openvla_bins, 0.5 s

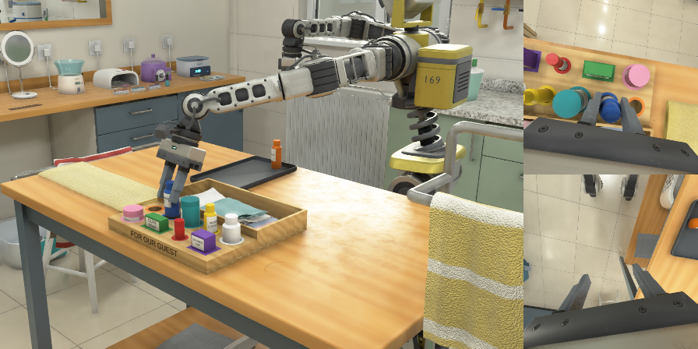R 100 -272 2046, -1 95 30, -29 29 -91, 75. L -210 46 1378, -30 95 2, -69 -23 69, 33. Base. Camera 553, 1 -95 -31

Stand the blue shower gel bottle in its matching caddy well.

128 128 128 128 128 128 174 128 131 128 128 128 128 70 128 128 128
